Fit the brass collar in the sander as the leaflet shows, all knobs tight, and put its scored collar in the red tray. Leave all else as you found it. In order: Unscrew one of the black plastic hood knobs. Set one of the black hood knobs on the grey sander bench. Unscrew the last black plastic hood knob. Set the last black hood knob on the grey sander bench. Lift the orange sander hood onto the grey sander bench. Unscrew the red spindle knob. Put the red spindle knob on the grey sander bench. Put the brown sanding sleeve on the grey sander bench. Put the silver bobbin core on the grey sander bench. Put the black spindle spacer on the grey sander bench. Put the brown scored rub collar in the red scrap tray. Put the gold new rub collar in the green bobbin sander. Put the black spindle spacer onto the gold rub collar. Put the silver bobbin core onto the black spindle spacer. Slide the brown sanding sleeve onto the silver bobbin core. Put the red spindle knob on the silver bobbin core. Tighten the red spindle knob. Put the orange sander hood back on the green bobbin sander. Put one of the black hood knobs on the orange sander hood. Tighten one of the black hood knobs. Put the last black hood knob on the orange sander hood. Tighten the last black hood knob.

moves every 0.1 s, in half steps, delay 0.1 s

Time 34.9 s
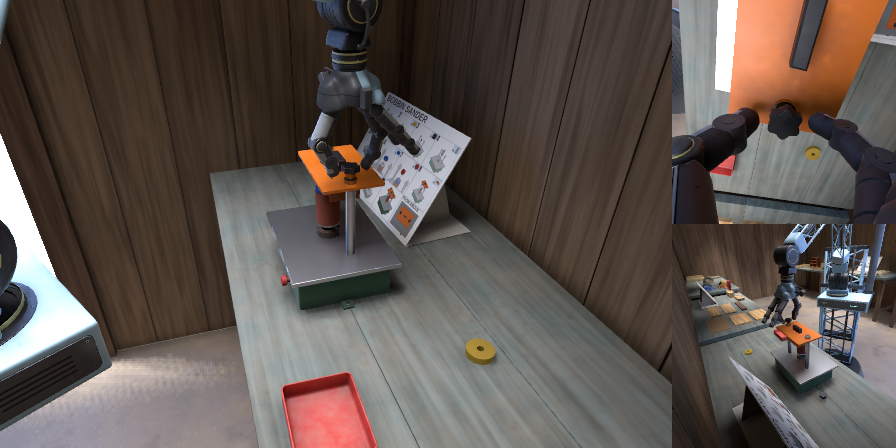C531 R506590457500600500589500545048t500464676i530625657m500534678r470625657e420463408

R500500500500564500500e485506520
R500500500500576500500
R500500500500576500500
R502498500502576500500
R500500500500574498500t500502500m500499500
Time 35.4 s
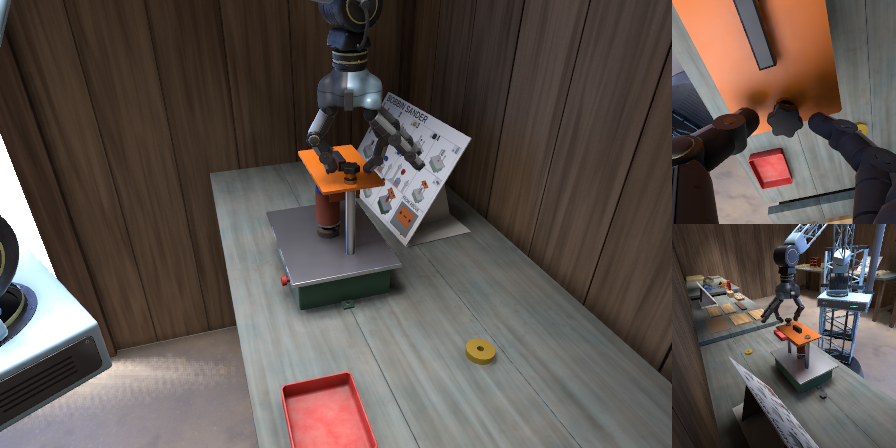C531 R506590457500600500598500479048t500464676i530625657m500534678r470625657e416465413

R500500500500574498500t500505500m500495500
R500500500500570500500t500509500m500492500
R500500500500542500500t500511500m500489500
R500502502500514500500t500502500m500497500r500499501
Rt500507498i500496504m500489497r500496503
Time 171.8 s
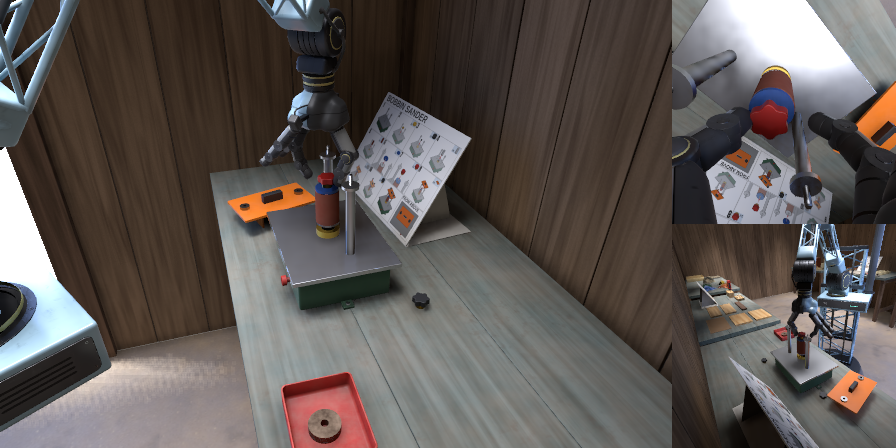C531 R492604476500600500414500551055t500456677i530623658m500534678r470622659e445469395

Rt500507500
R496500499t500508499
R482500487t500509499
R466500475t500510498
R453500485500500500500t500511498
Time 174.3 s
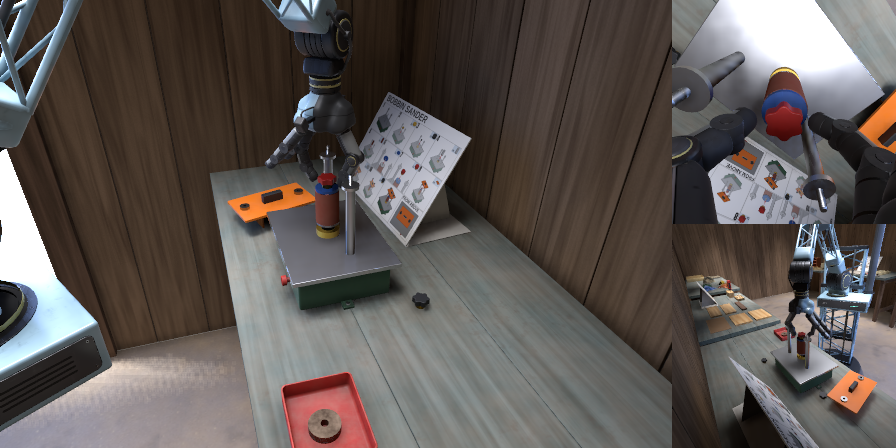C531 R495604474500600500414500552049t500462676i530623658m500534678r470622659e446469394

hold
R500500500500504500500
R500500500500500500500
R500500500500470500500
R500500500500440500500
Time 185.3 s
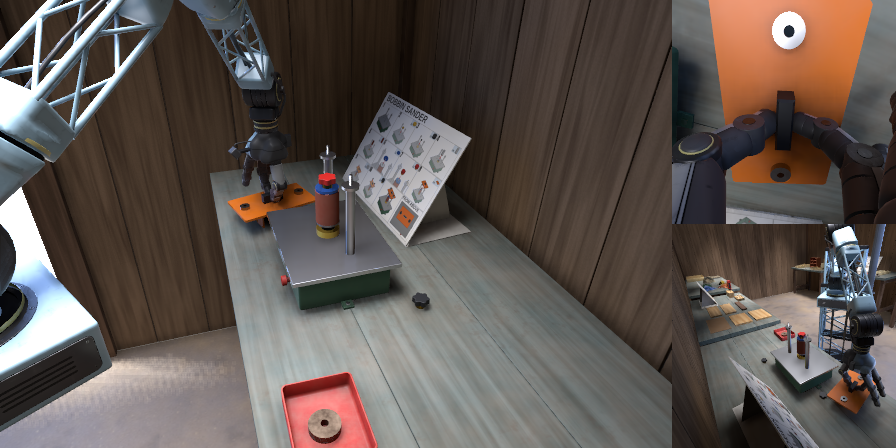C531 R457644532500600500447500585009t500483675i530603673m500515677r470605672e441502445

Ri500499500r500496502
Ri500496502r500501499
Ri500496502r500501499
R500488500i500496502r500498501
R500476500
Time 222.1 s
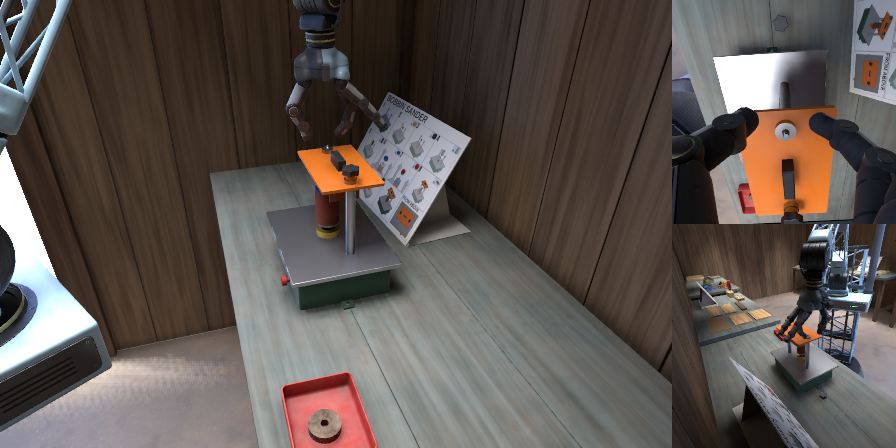C531 R492592507500600499598500521049t500463676i530625657m500535678r470625657e430477425

R480552572502484500500
R486556553502486500500
R491562532502488500500
R494570517502488500500
R499584506502486500500
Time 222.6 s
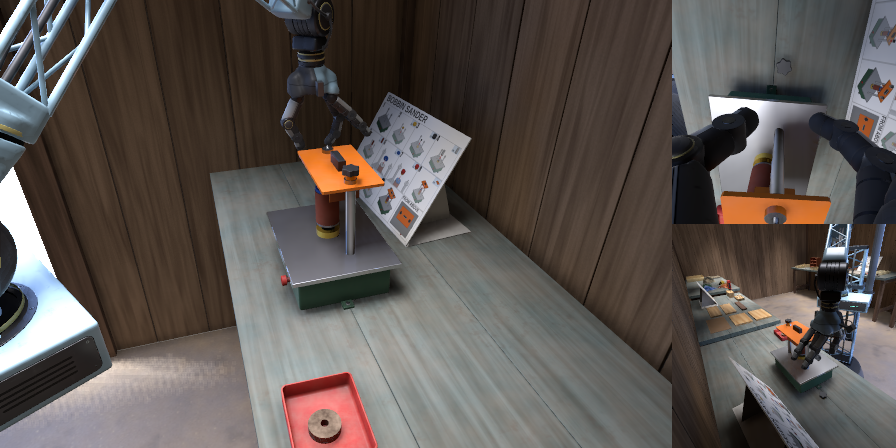C531 R487607523500600499594500535049t500463676i530625657m500535678r470625657e434488436

R500600500502484500500
R500612498500484500500
R500616498500484500500
R500608498502486500500
R500594498502488500500
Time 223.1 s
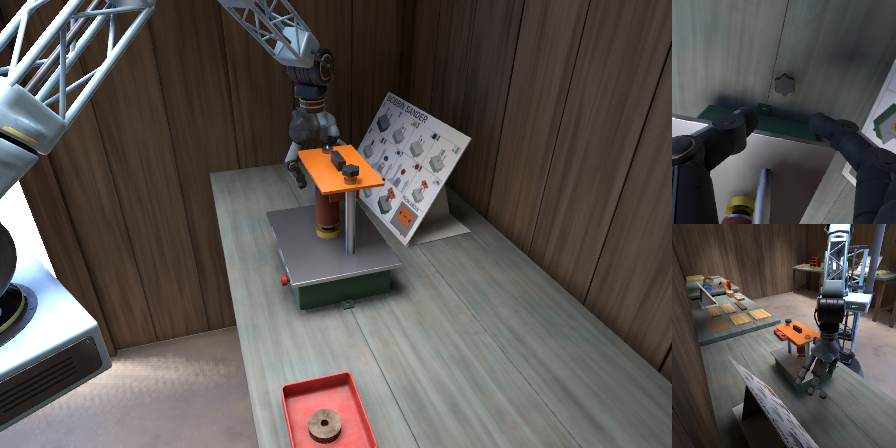C531 R487636523500600499588501548049t500463676i530625657m500535678r470625657e440501444

R500570498502492500500
R500546500502496500500
R500522498
hold
R500502500500500500500
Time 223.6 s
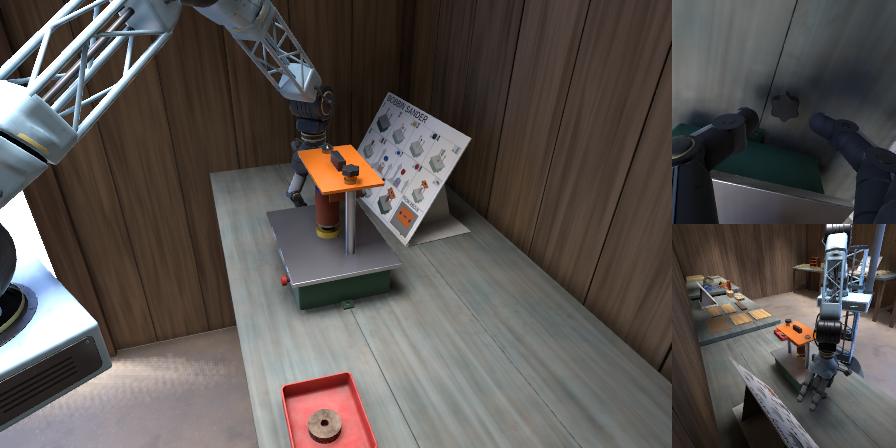C531 R487650523500600500585500553049t500463676i530625657m500535678r470625657e443506447

R500500500
hold
R500504500
R500512500
R500524500
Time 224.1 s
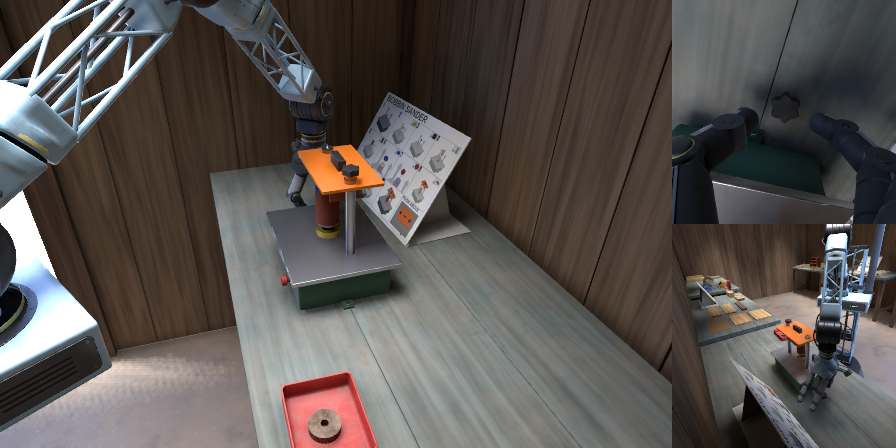C531 R487651523500600500585500553049t500463676i530625657m500535678r470625657e443507448

R500532500
R500530502
R500520502
R500510500
hold
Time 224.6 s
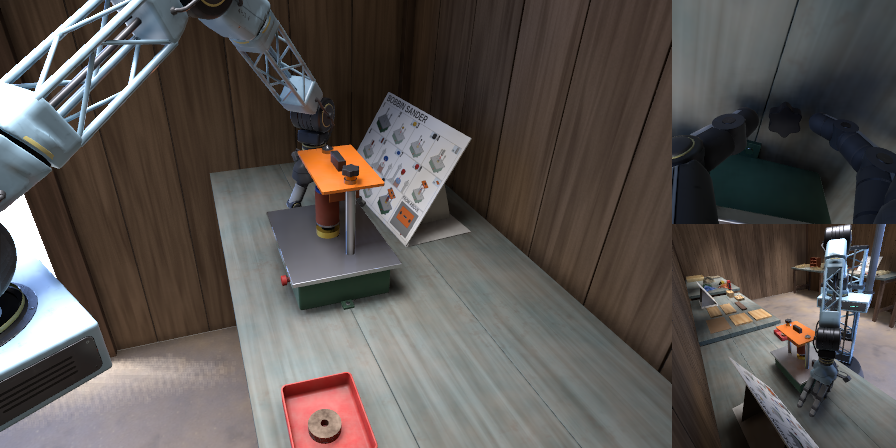C531 R487657524500600500585500553049t500463676i530625657m500535678r470625657e444511450

hold
Rt500503500m500498501
Rt500507500m500495501
Rt500510499m500492500
Rt500511500m500489500
Rt500506500m500494500
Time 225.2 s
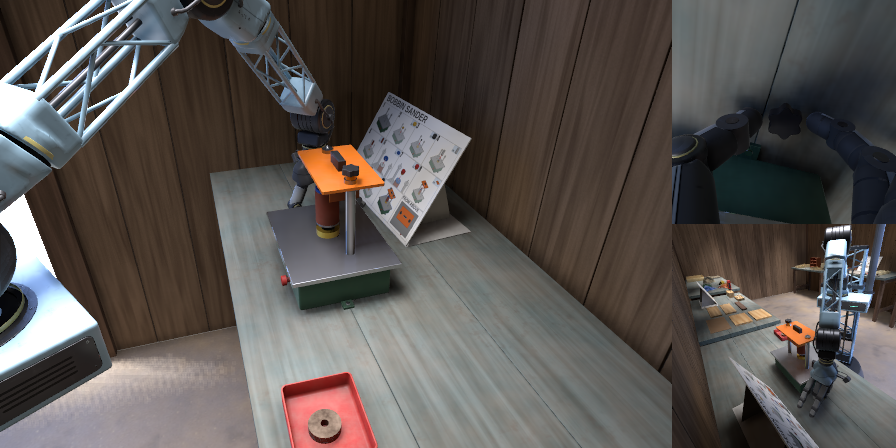C531 R487657524500600500585500553037t500469676i530625657m500530678r470625657e444511450

Rt500505500m500495500
Rt500504499i500499501m500493498r500499501
Rt500510496i500495504m500483494r500495504
Rt500516494i500493506m500474490r500493506
Rt500517493i500493506m500474489r500492506
R500500500t500517494i500492506m500473489r500492506
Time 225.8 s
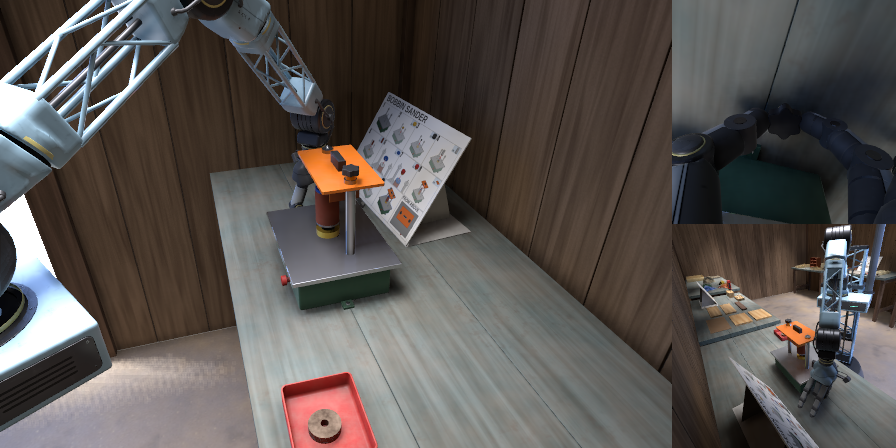C531 R487658524500600500585500553027t500475675i530620661m500525678r470620661e444511450

Ri500492506r500492506
Ri500492506r500492505
Ri500492505r500492505
Ri500492505r500492505
R500496500500498500500r500492505
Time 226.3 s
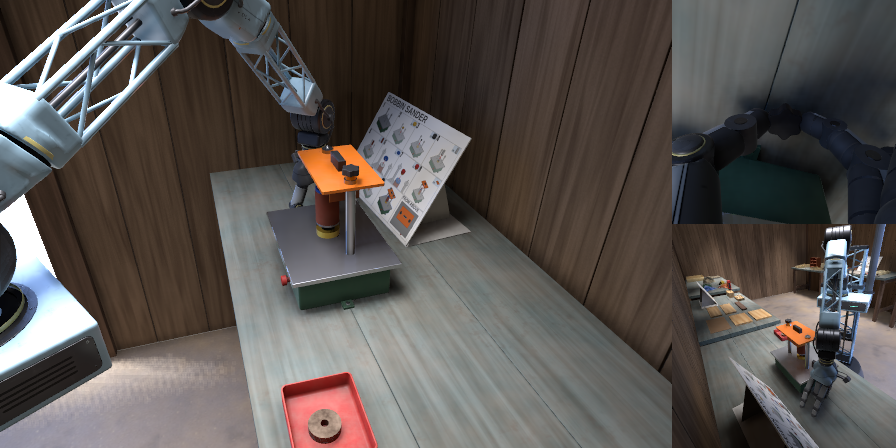C531 R487658524500600500585500553026t500475675i530608670m500525678r470608669e444511450

R500484500i500493504r500492504
R500466500500494500500i500494503r500492504
R500440498500482500500r500493504
R500418498500468500500i500496502r500495503
R502398500500454500500i500496502
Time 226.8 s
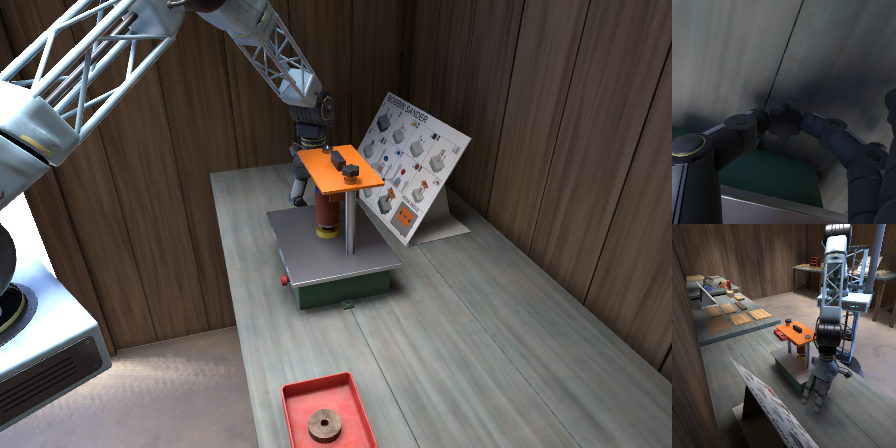C531 R487648524500600500579500561026t500475675i530600674m500525678r470597675e444504445

R500388500498444500500
R500384500498438500500
R500386500498436500500
R502396498498438500500e511464452
R503406491498442502500e511468454
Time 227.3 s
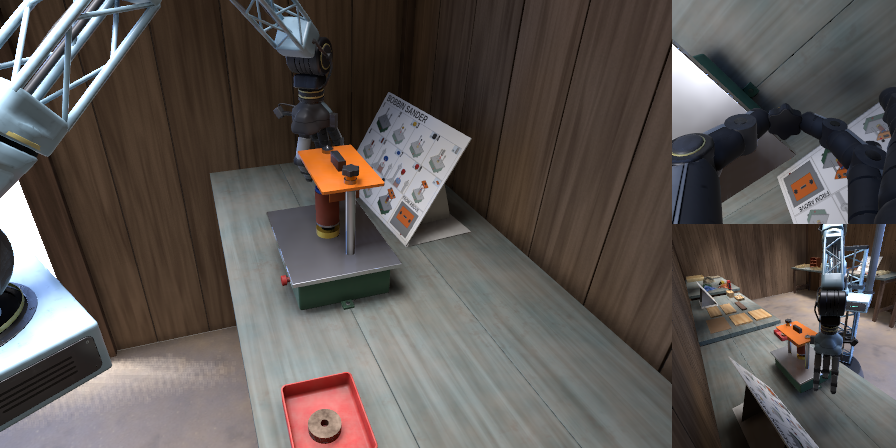C531 R487618524501600501535499594026t500475675i530596676m500525678r470595676e444491432

R509412478498444502500e509466452
R513414464498444500500
R518418445498440500500
R524420430498438502500
R527428421498442502500
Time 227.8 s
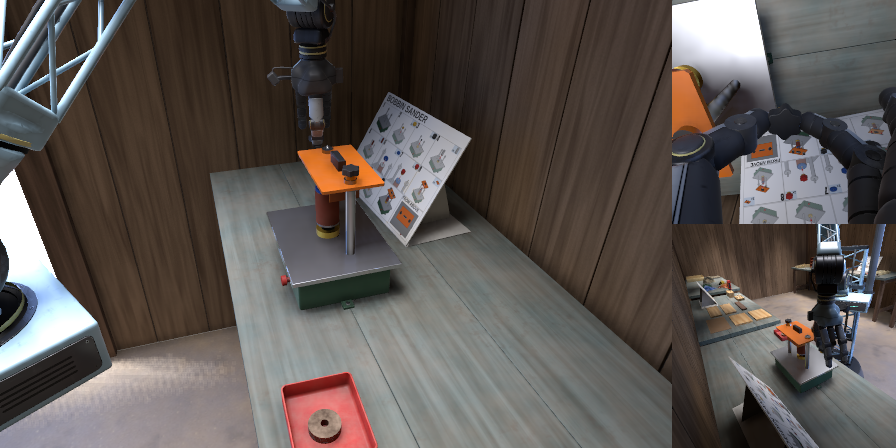C531 R490594514501600500479500598026t500475675i530596676m500525678r470595676e446479415

R525440423500450500500
R519460435500462500500
R515482449498474502500
R511504466498484502500
R507520481498490500500
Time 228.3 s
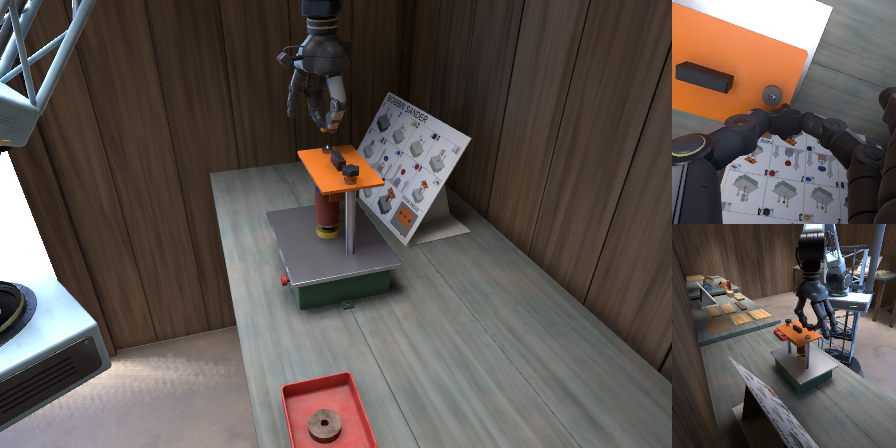C531 R495583496500600501444499583026t500475675i530596676m500525678r470595676e445472401

R503526491498494500500
R502528498498496500500
R502516498
hold
hold
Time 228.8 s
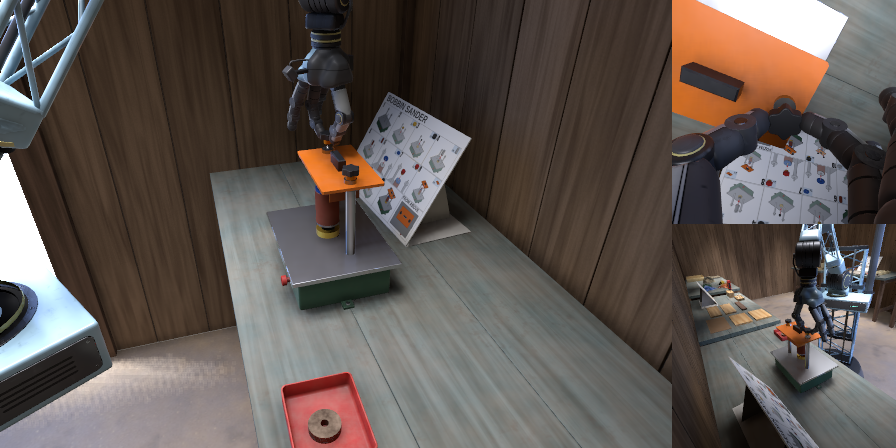C531 R496588495500600500440500580026t500475675i530596676m500525678r470595676e447473402

hold
R500502500
R500504500
R500508500
R500508500
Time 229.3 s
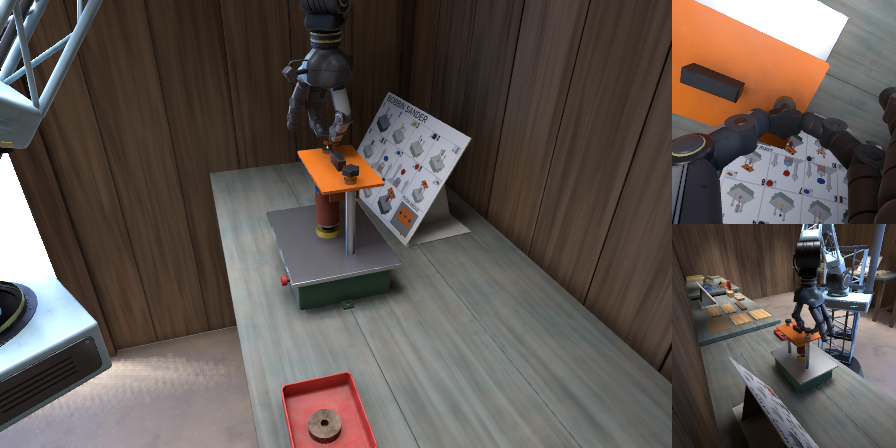C531 R496589495500600500440500580026t500475675i530596676m500525678r470595676e447473402

R500506500
R500506500
R500506500
hold
hold
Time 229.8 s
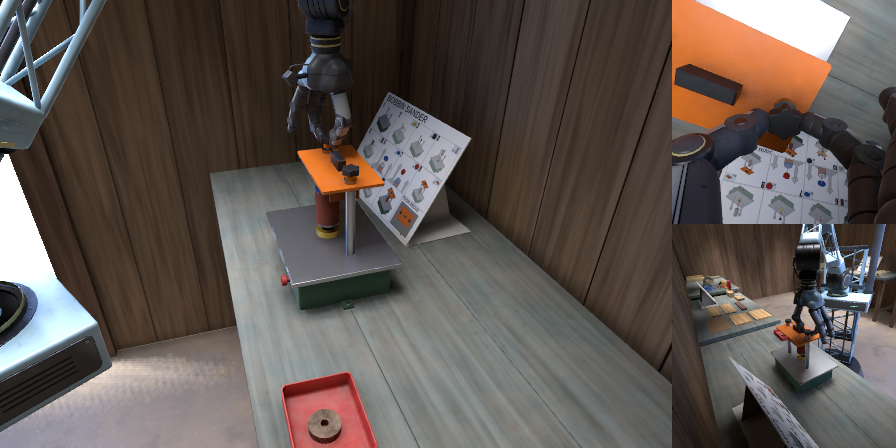C531 R496591495500600500440500580026t500475675i530596676m500524678r470595676e448474402

hold
Rt500513496i500499500m500480493
Rt500504499m500493498
Rt500499500i500501500m500500501
Ri500501500m500501500
Rt500499500
Rt500499500m500500499
R500502500t500497500m500502500
Rt500492500i500509495m500507500r500510495
Rt500490500i500516491m500510500r500518490
Rt500493500i500521487m500507500r500520488
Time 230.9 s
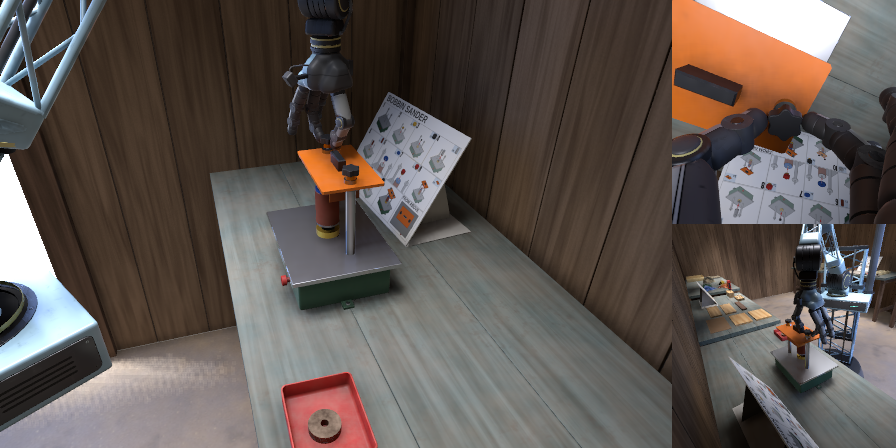C531 R496591495500600500440500580038t500469676i530600674m500530678r470599674e448474402

Ri500519487m500503500r500516489
Ri500510492r500513490
Ri500506494r500510492
Ri500505496
Ri500508493
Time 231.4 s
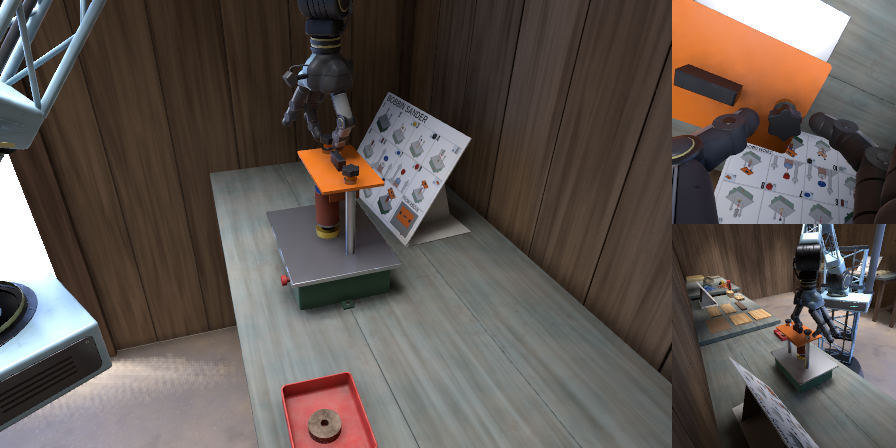C531 R496591495500600500440500580048t500464676i530618663m500535678r470622659e448474402

hold
Ri500505496r500501499
Ri500501499
R493498507
R484498515
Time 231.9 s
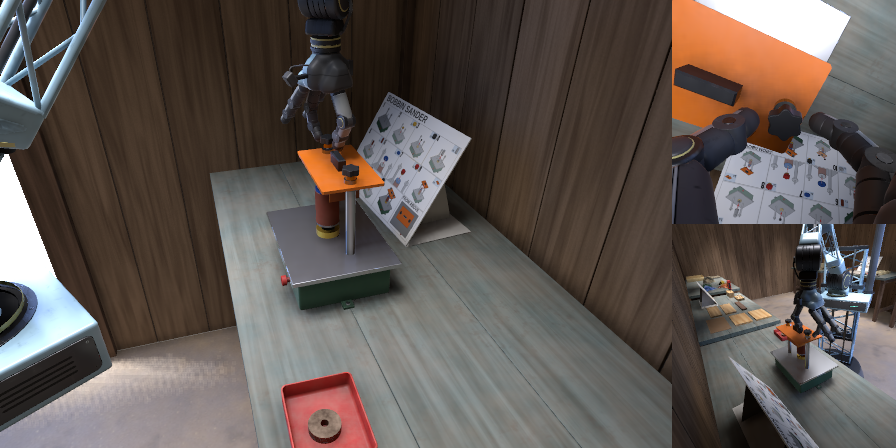C531 R496591495500600500440500580048t500464676i530625657m500535678r470624657e447474403

R465498509
R452500501
R447498510
R457500527
R478502540t500505499
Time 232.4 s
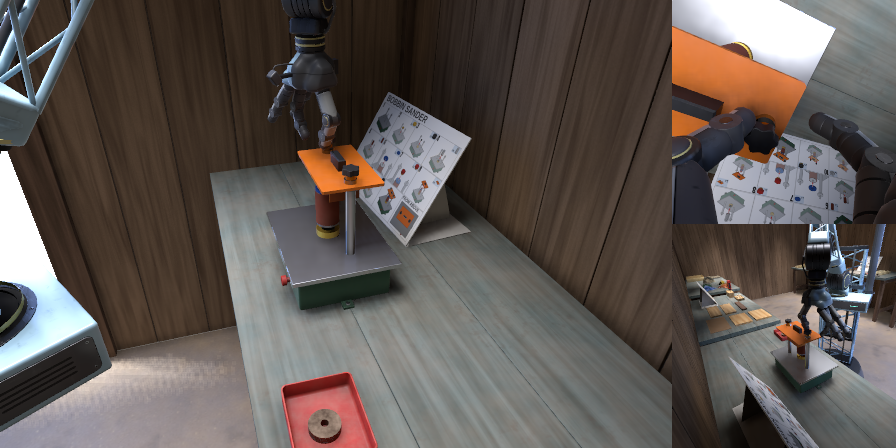C531 R486591497500600500440500580052t500460676i530625657m500535678r470625657e443472404

R499502549t500506499
R525500549502498500500t500506499
R546502538
R555504514
R552504494t500496501
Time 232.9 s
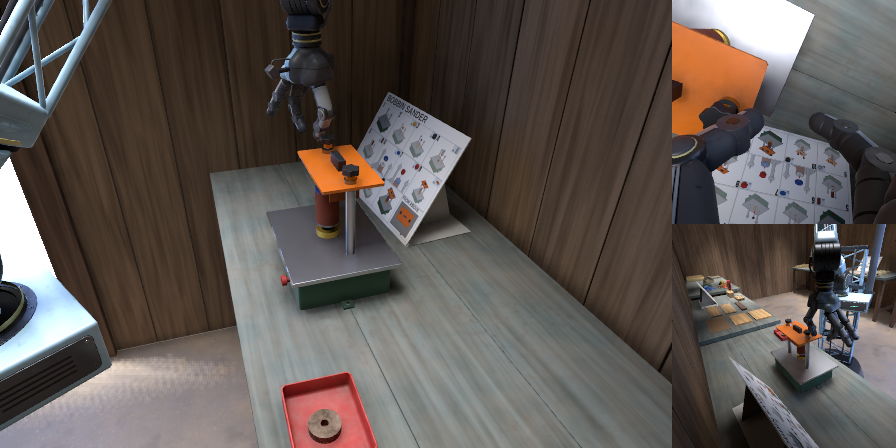C531 R489591508500600500440500580042t500470674i530625657m500535678r470625657e448478411

R541502474t500493502
R526502458t500492502
R501500449t500491502
R476500447t500490502
R451500459
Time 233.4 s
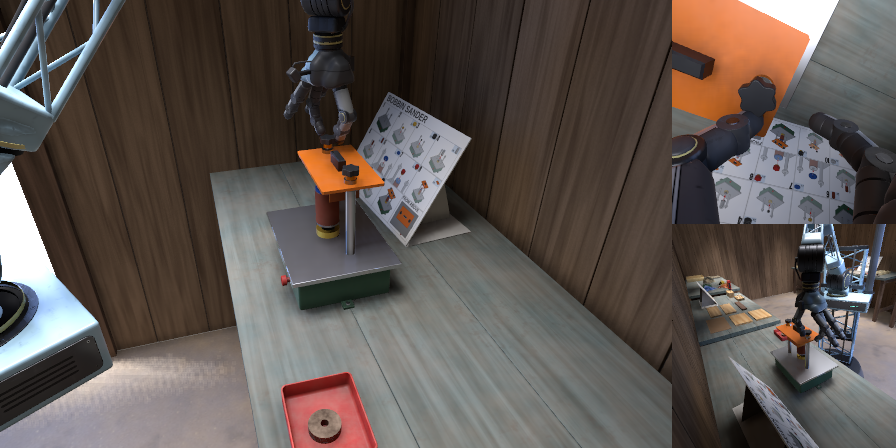C531 R496591500500600500439500580050t500462676i530625657m500535678r470625657e448475405

R447500482
R452502505t500502500
R461500522t500504499
R476500540t500506499
R497500549t500508499
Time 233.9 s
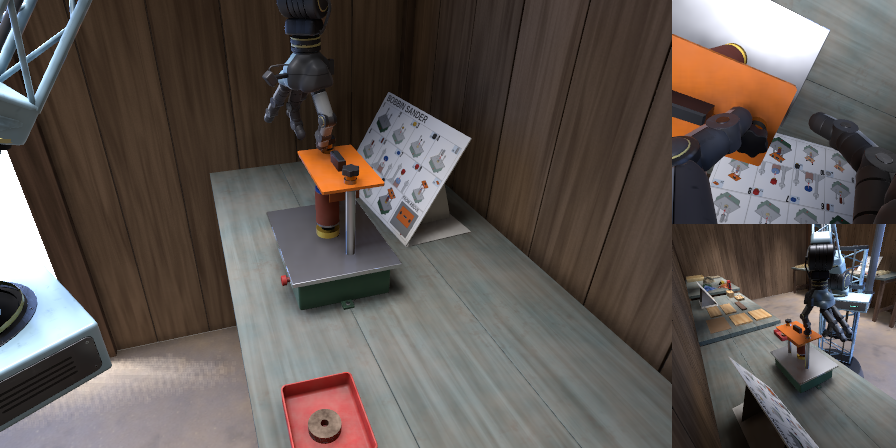C531 R484591499500600500440500580056t500456677i530625657m500535678r470625657e443472406

R525500549t500509498
R551502541t500506499
R559506517
R554504494
R539502474t500494501
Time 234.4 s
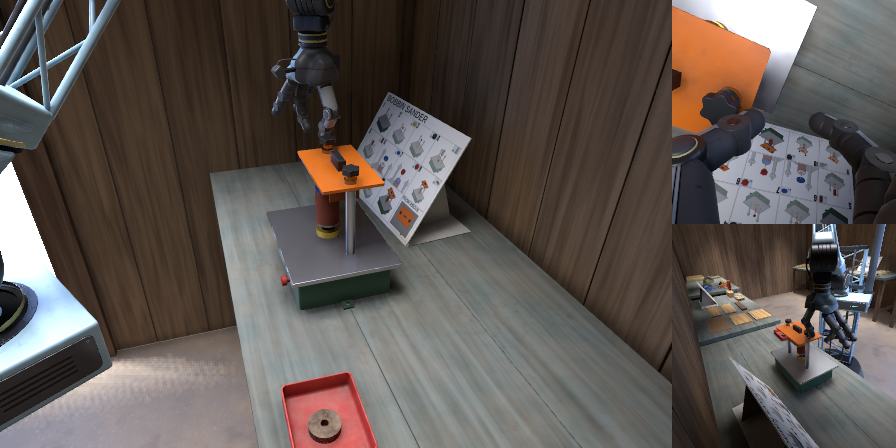C531 R492591508500600500440500580042t500470674i530625657m500535678r470625657e449479412

R524502458t500493501
R501500449t500492502
R476500447t500491502e486472462
R451500459t500494501
R447500482
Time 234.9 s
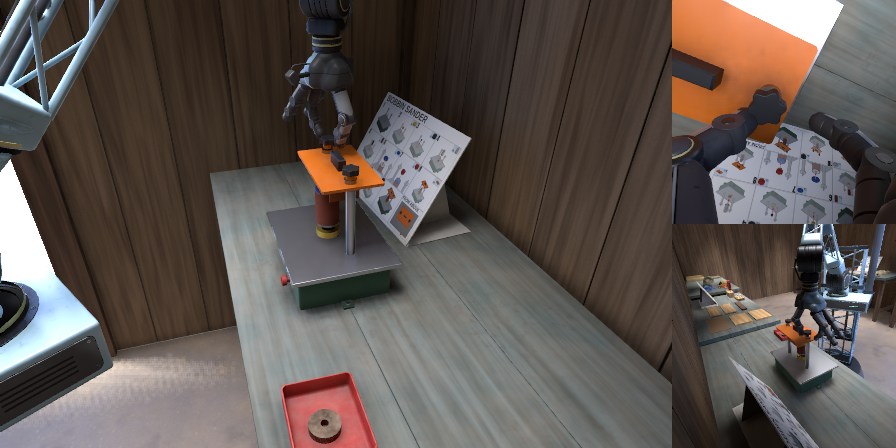C531 R494591497500600500440500580052t500459677i530625657m500535678r470625657e447474403

R450500505t500502500
R459498524t500504500
R476500540t500506499
R497502549t500508499
R526500551t500509499
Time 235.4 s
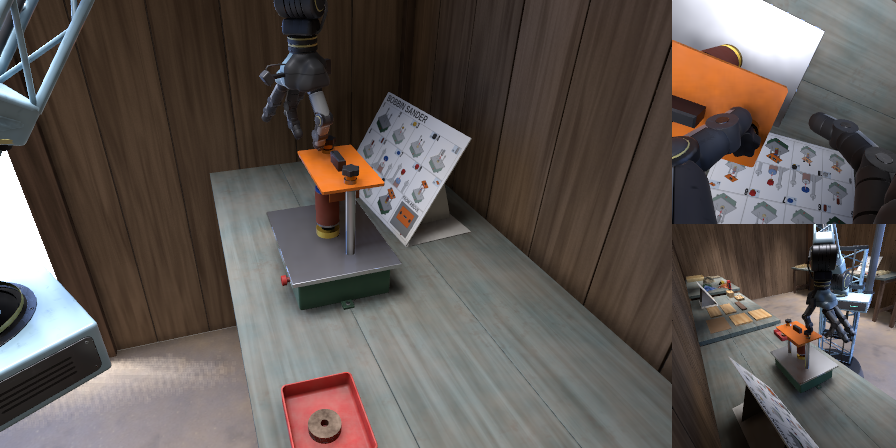C531 R483592501500600500441500581055t500457677i530625657m500535678r470625657e444474407

R551502543t500507499
R559506515
R555504492t500497501
R541502474t500494501
R524502458t500493502
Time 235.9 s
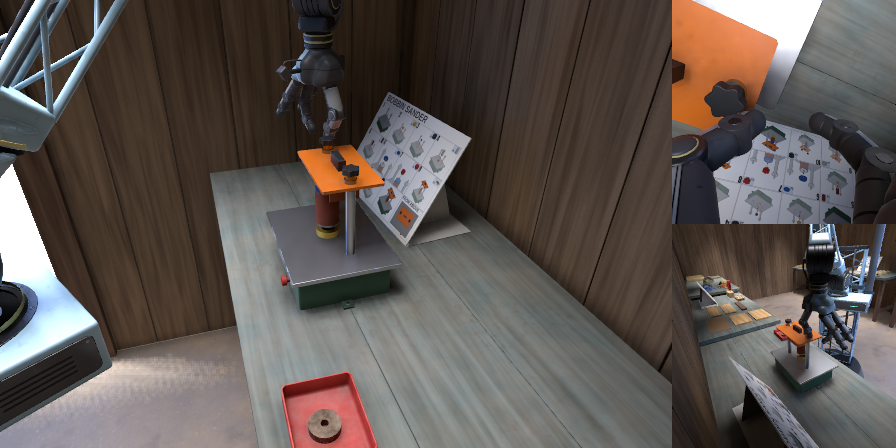C531 R494591507500600500440500580042t500470674i530625657m500535678r470625657e450479410

R499500452t500492502
R479500453t500491502
R473500468t500494501
R484500490
Rt500502499
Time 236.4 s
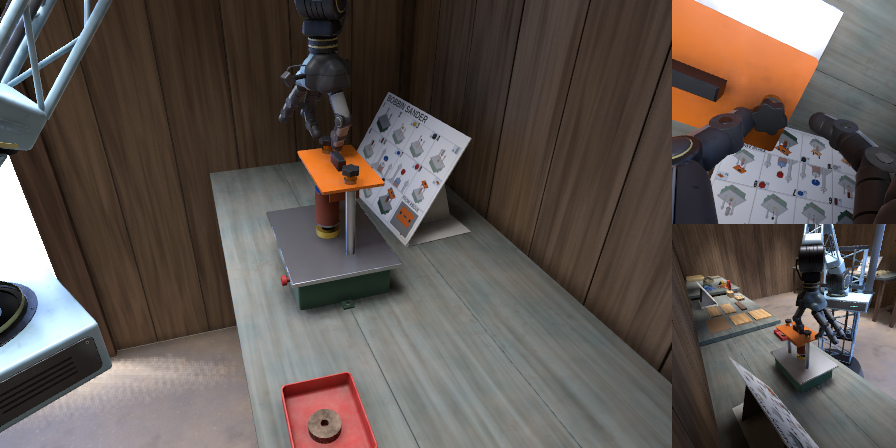C531 R494592498500600500440500580054t500458677i530625657m500535678r470625657e447475404

Rt500504499
R494500499t500505499
R479500493t500506499
R460498488t500507499
R452498501t500508498
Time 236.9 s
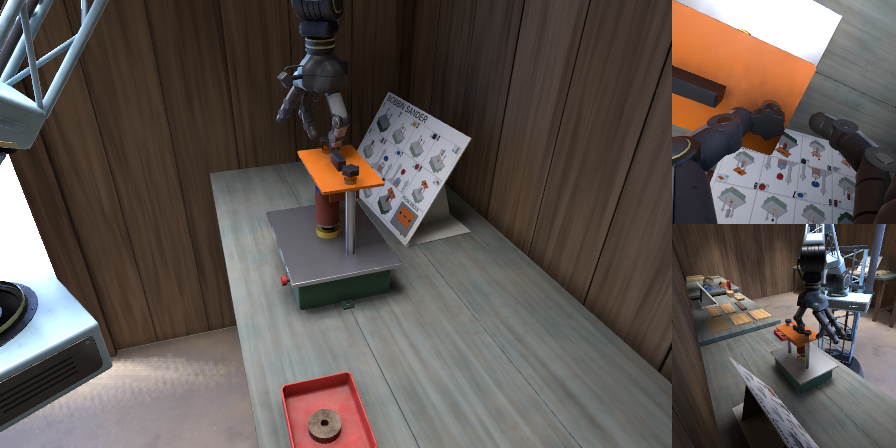C531 R491592497500600500440500580054t500457677i530625657m500535678r470625657e445473403

R459500520t500509498
R475502536t500510498
R493500546
R517500546t500508499
R536502539
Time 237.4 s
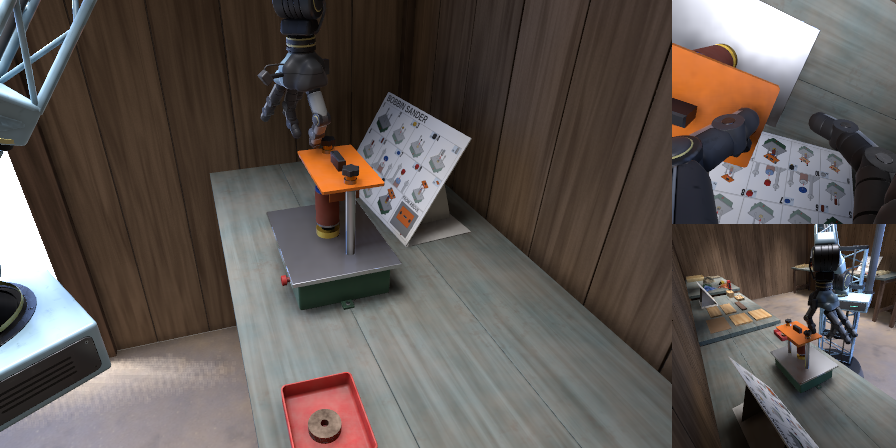C531 R483591504500600500440500580044t500468675i530625657m500535678r470625657e445475409

R546504523t500500501
R550502507t500496501
R545502487t500494502
R536502470t500492502
R516502457t500491502
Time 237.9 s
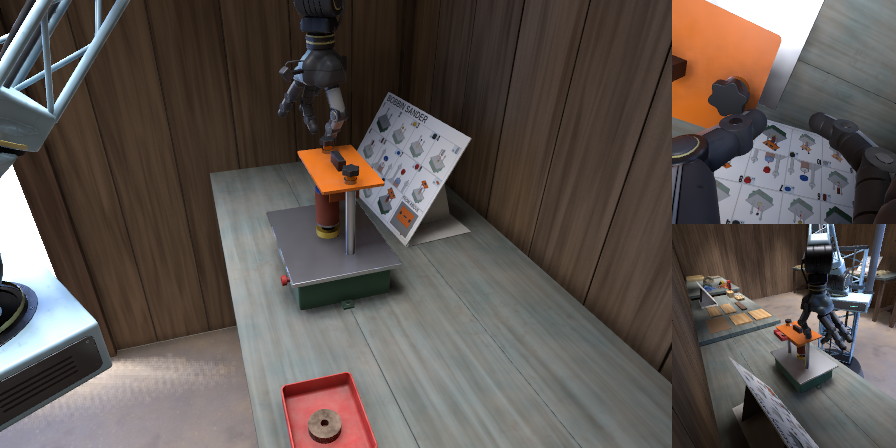C531 R495592507500600500440500580041t500471674i530625657m500535678r470625657e450479410

R497502450t500490502
R473500452t500490501
R454500464t500494501
R449500485t500499500
R452500501t500503500
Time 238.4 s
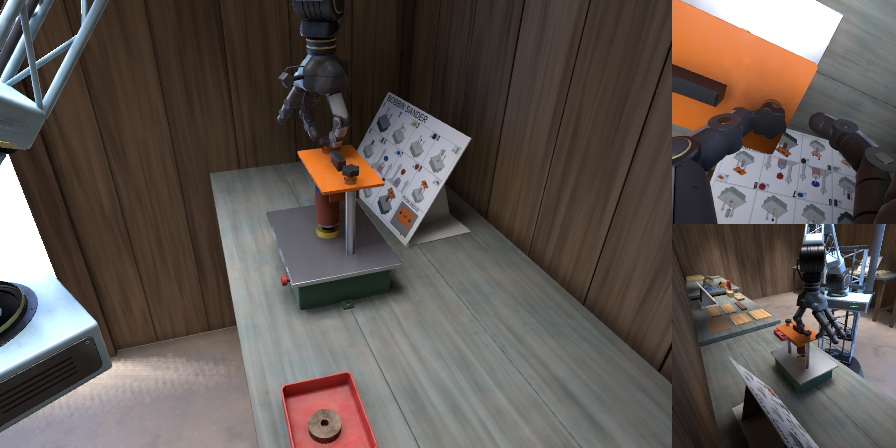C531 R491592497500600500440500580055t500457677i530625657m500535678r470625657e445473403

R465500521t500505499
R474500532t500507499
R481502525t500508499
R483500509t500510499
R499498482t500509499
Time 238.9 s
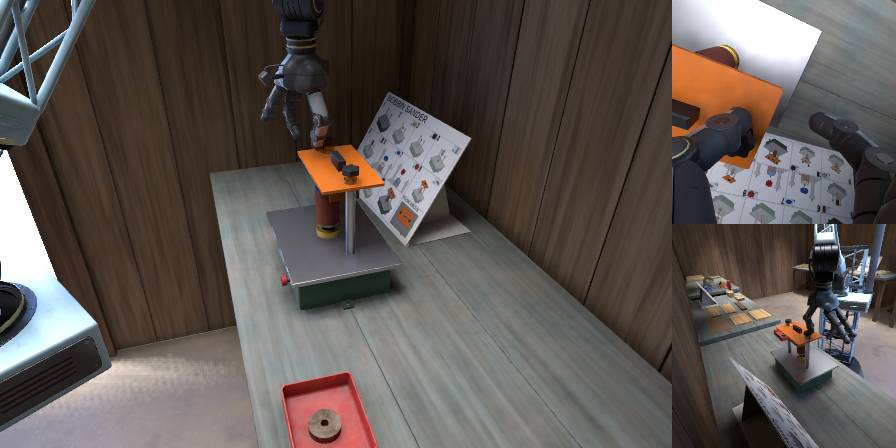C531 R482592501500600500441500580052t500460676i530625657m500535678r470625657e442472406

R518498461t500504499
R537500460t500501500
R547500473t500498500e524506482
R553500492
R553500504
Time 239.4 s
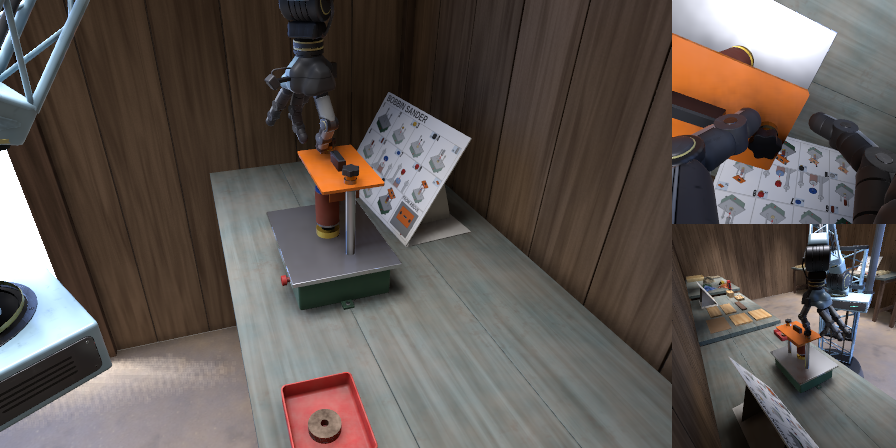C531 R490592493500600500440500580047t500465676i530625657m500535678r470625657e446472401

R531502507
R509500505
hold
R500500500
hold
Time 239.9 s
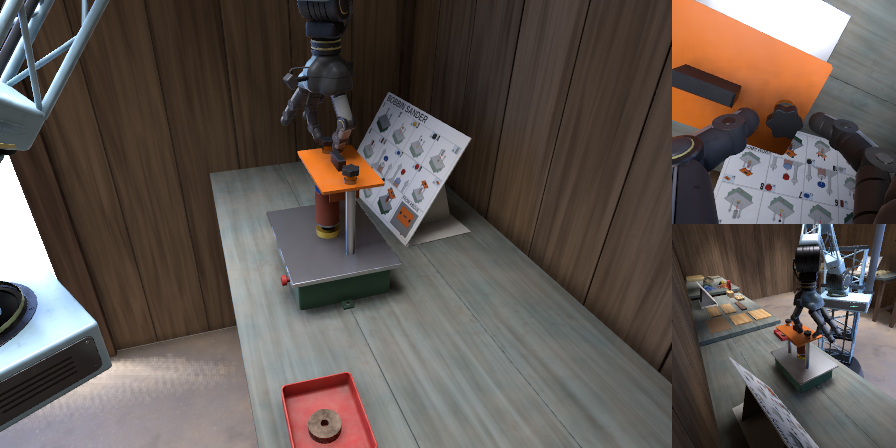C531 R496592495500600500440500580048t500463676i530625657m500535678r470625657e448474402

hold
R500498500500530500500
R500498500500562500500t500501500m500498500
R498498498500572500500t500505500m500495500
R498498498500568500500t500508500m500492500
R500498500500542500500t500511500m500489500
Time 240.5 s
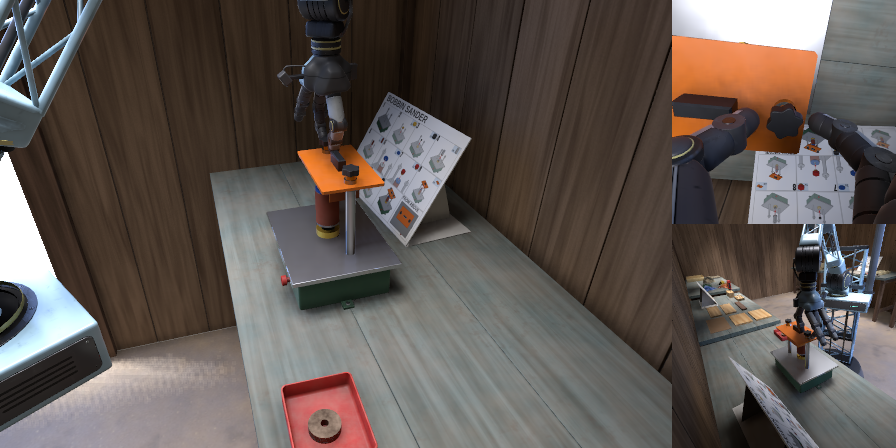C531 R496592494500600500479500598044t500465676i530625657m500532678r470625657e444473405

Rt500508500m500493500
Rt500507498i500498502m500489497r500498502
Rt500515494i500495504m500476490r500493506
R500502498500500500500t500524489i500493506m500462481
R500500498500504500500t500526489i500493506m500460480r500492506
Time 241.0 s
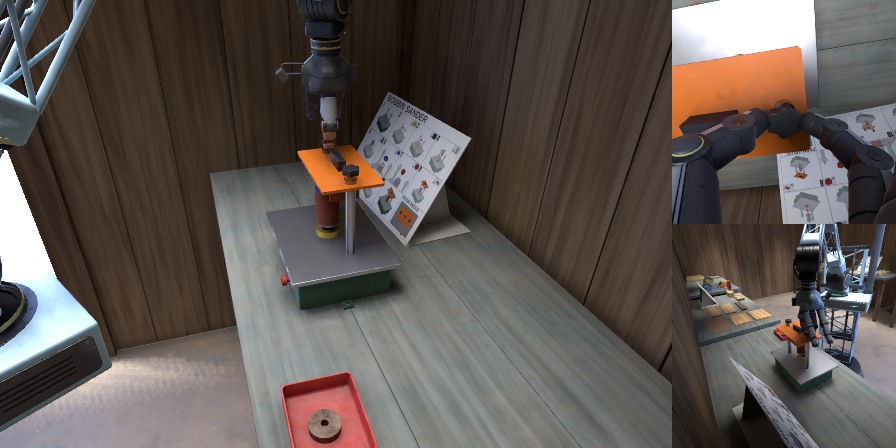C531 R496592495500600500491500600027t500474675i530622660m500524677r470621660e444473405

R500498498500520500500i500492506m500460480r500492506
R500498500500540500500i500492506r500492506
R500498500500550500500i500492506r500492505
R500498500500550500500i500492505r500492505
R500498500500550500500i500493505r500492505
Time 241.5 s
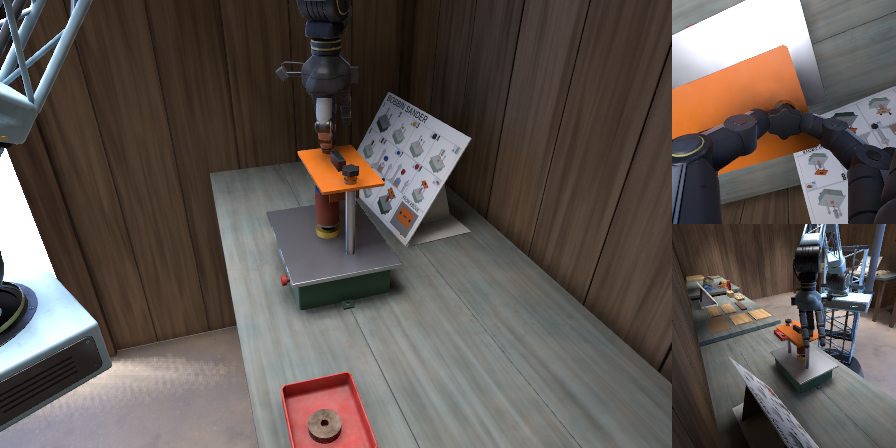C531 R496592495500600500521500598026t500475674i530611668m500524677r470609668e441472407

R500498500500550500500i500497502r500492505
R502498500500550500500i500497502r500492505
R502498500500550500500i500501499r500493504
R500498500500550498500
R500498500500550498500
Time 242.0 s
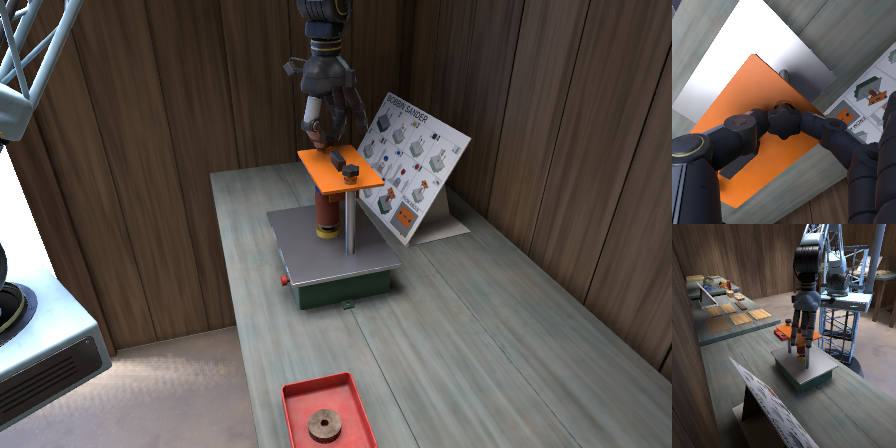C531 R496592495500600500563500577026t500475675i530603674m500524677r470599675e437471410

R502498500500550500500
R502498500500548500500
R502498500500538500500
R502498500500526500500
R502498500500520500500
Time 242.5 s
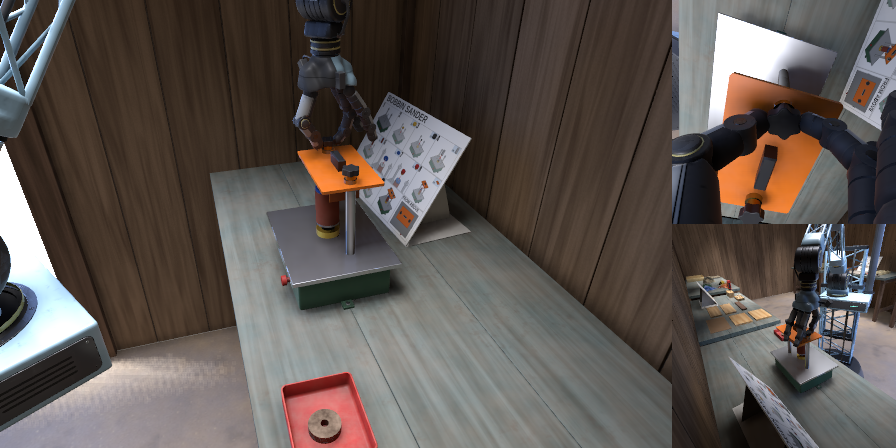C531 R495592495500600500588500547026t500475675i530603673m500524677r470597676e434471412

R500500500500496500500
hold
hold
hold
hold
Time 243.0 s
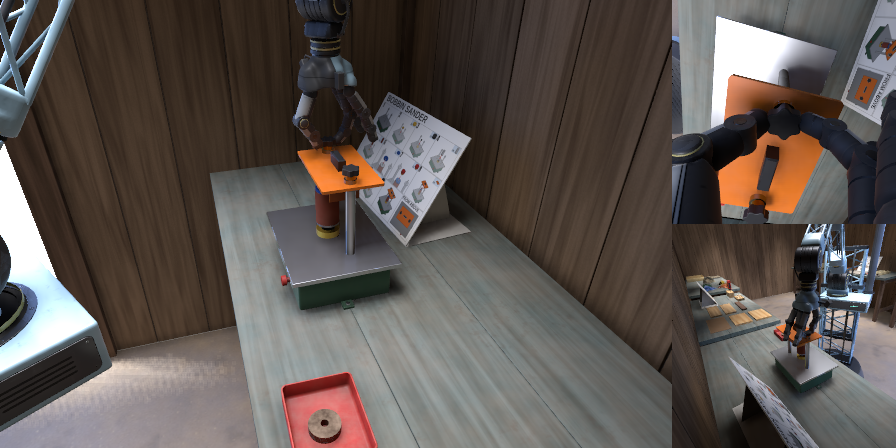C531 R495592495500600500588500547027t500474675i530602674m500524677r470597676e434471412

Rt500517494i500503498m500473489
Rt500504499i500501499m500493498
Rt500499500i500501500m500500501
Rm500501500
Rt500499500
R500500500m500500499
Rt500497500i500502499m500504500r500503498
Rt500496500m500505500
Rt500495500
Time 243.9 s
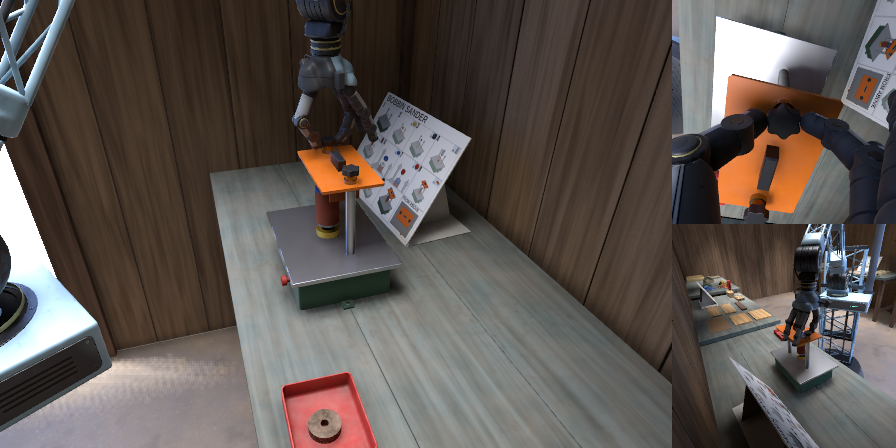C531 R496592495500600500588500547033t500471675i530604673m500527677r470598675e434471412

Rt500497500i500507495m500502500r500510495
Ri500513491m500501500r500515491
Ri500510492r500516489
R500494500t500499500i500515488r500512491
R500480500t500499501r500511491
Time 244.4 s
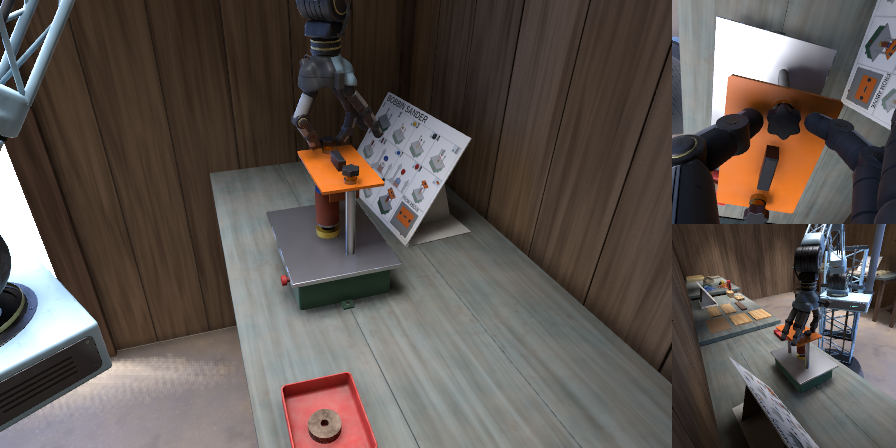C531 R496592495500600500588500547040t500468675i530612667m500531678r470614665e434471412

R499460496i500511491r500508493
R493434491r500506495
R485414484i500508493
R476408475i500505496
R471418470
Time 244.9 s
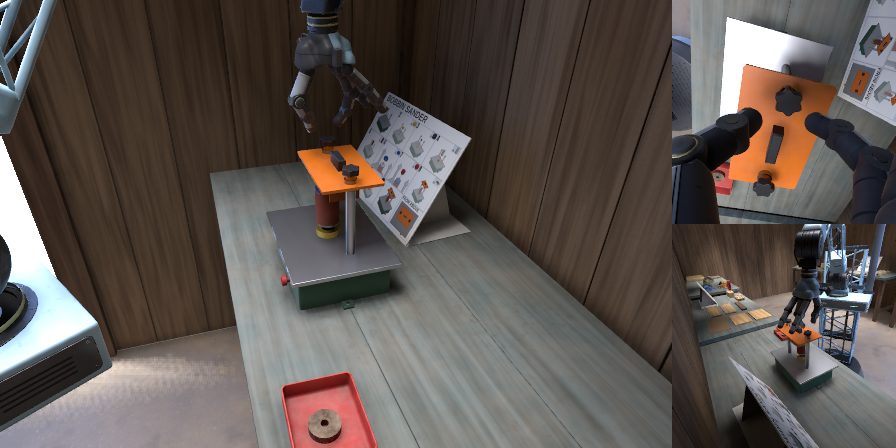C531 R493576492500600501588500547041t500466676i530623659m500531678r470625657e427465405

R476442475
R485464484
R495486493
hold
hold
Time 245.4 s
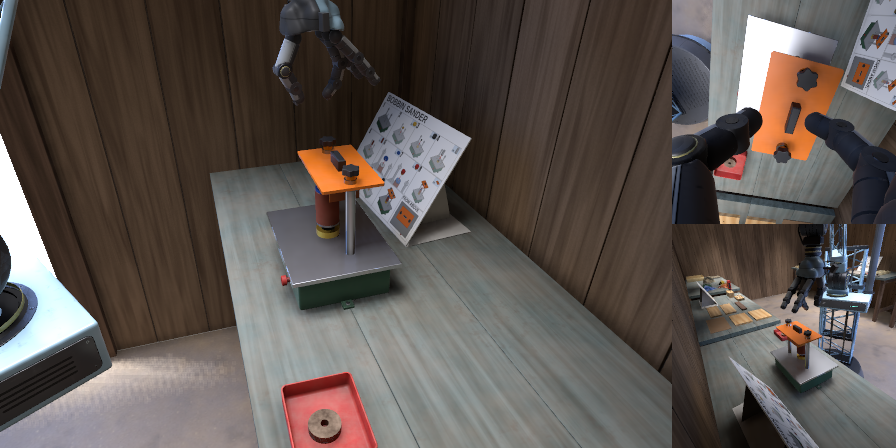C531 R489565487500600501588500547041t500466676i530625657m500531678r470625657e422461400

hold
hold
hold
hold
hold
